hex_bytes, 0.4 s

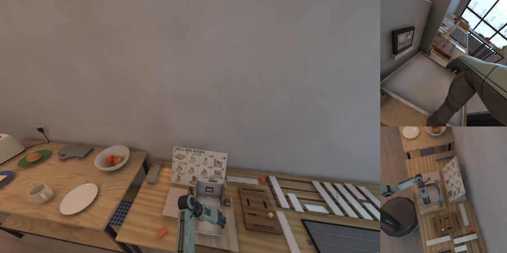R 111 883 339, 2 100 8, 99 -1 -13, 115, tips 20 -27 140, 27 137 142, 5 138 143, -16 136 140. Base. Head -30 33. Camera 957, 0 55 84, 100 0 0

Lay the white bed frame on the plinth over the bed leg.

7F580287D800800800000800800800800800800800800800800800800800800800800800
